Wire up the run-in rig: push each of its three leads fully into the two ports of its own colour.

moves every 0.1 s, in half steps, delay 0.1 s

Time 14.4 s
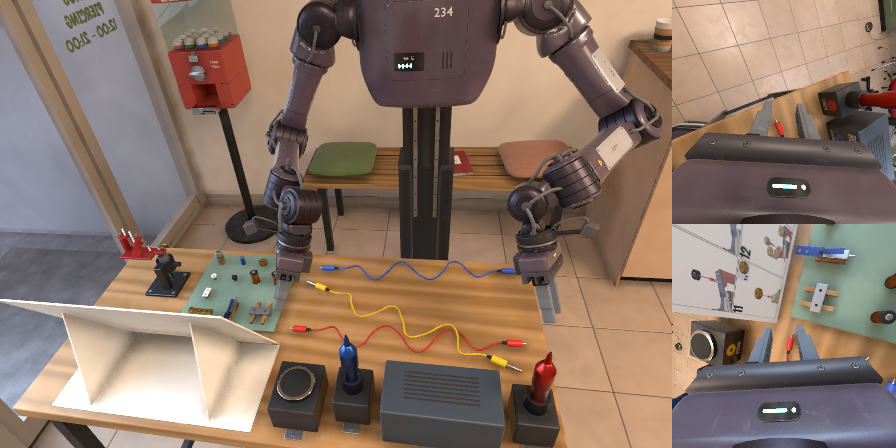C538 R452672408466590471488526596034e455630511 L581670385517586452447467422034e634619463

R520516494517520494500 L470520504523470500500e354556524
R521516496518520493500 L465518507524472499500e384526505
R523514497520520492500 L463516506525472500500e414506490
R524512496518518493500 L465514504524474501500e432496477
R523510497517516494500 L465512504523476500500e446490472
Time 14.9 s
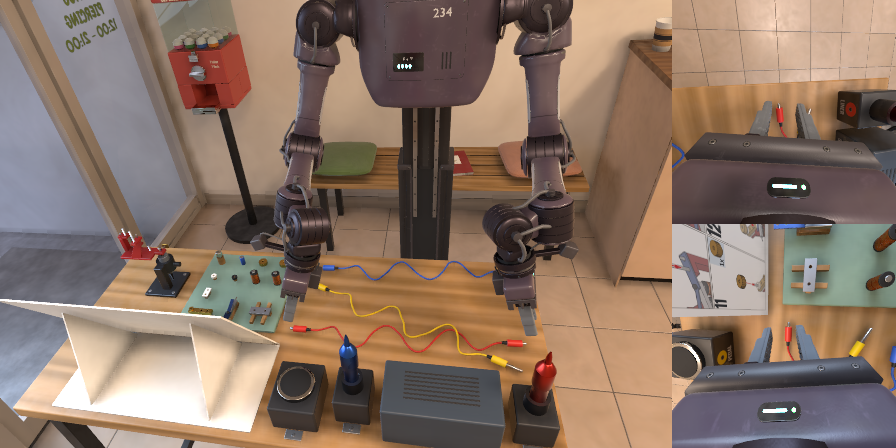C538 R457677407470595494509509599034e466633499 L573677387526595480471488405034e599633469

R516506499513512496500 L475508506517484500500
hold
hold
L501496501
hold
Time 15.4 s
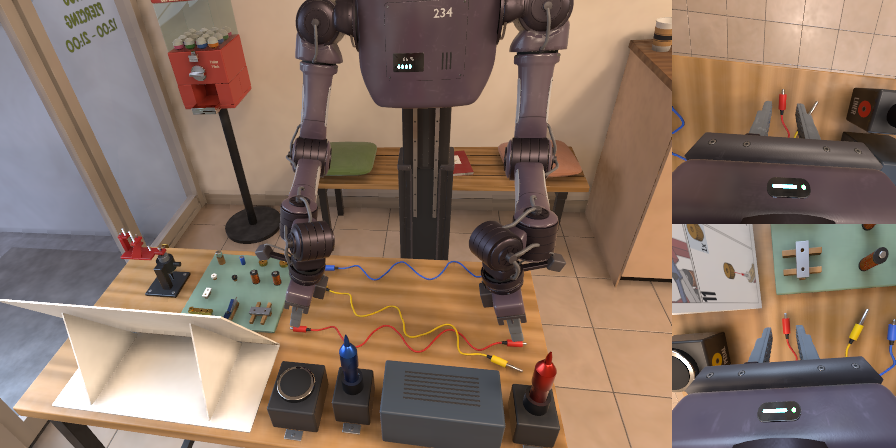C538 R460679406473596505517499599034e471632492 L567679388527596496483500401034e591631466

hold
R501514501 L501512501
R501528504 L503528503499498499500
R500540506 L503538503e530498490
R499544504 L500542503500498500500e528496492
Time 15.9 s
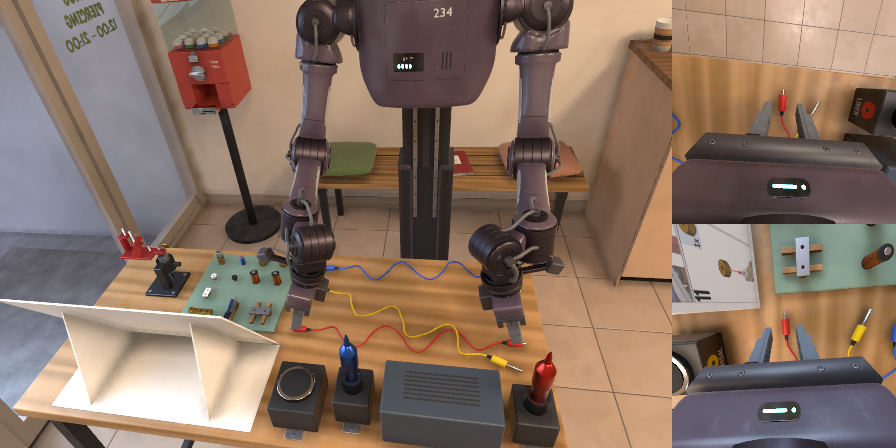C538 R460682406473596505517500599034e470632493 L568682387528596495483500401034e593631465

R500538503 L501538504
R501526501 L503526503
R500512503 L501512501
R500502503
L500498503
